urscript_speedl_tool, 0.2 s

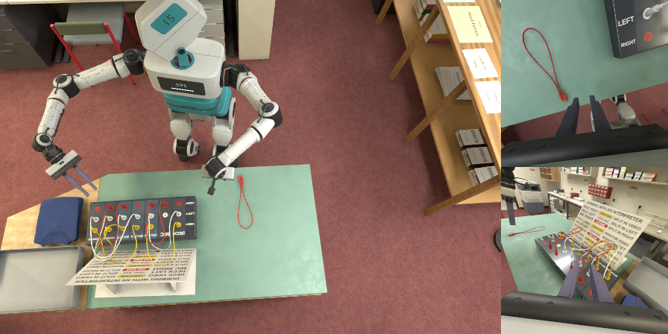R -627 1308 411, 63 49 -60, -69 0 -72, 26. L -100 1381 499, 1 98 20, -100 -1 9, 26. Base. Camera 1507, 2 93 37, 100 -2 0

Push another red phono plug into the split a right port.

speedl(in_tool([0.000, 0.000, 0.000, 0.00, 0.00, 0.00]), a=5) # right
rq_move(202) # right
speedl(in_tool([-0.057, -0.212, 0.059, -0.10, -0.62, -0.30]), a=5) # left
rq_move(202) # left
set_base([0.000, 0.000, 0.00])
